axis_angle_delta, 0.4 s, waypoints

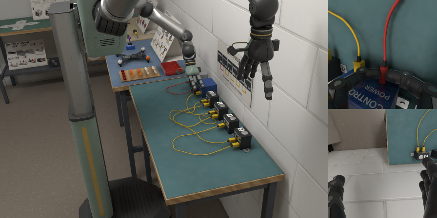R 456 -614 433, 0 0 -100, 0 100 0, 126, tips 0 -75 145, 23 74 147, 0 74 147, -23 74 147. L 509 185 17, -1 -45 -89, 1 89 -45, 4, tips 0 13 128, 23 -103 129, 0 -9 131, -23 -106 125. Base. Camera -4 -1444 888, 17 85 -50, 97 -23 -6

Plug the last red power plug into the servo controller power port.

right position: 0.1 0.0 -0.1; rotation: -0.95 0.29 0.11 0.1
left position: 1.2 0.0 0.2; rotation: -0.07 -0.85 0.52 0.5; gripper: 0.0; thumb: 0.0 -2.0 -1.4; index: 0.0 0.0 0.0; middle: 0.0 2.9 -2.5; ring: 0.0 0.2 0.2
base: 0.0 0.0 0.0
